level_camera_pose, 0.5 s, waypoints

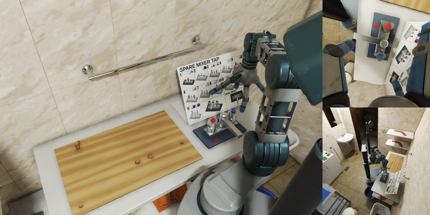R 357 687 846, 0 100 0, 7 0 100, 138, tips 0 -79 158, 124 0 138, 0 78 158, -124 0 138. Base. Camera 916, 1 67 74, 100 -2 0
R589672461500600500507500600138t500500500i500500500m500500500r500500500 B500500500

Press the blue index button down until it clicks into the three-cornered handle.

R589670461500600500507500600140i501500500m500501500r499500500
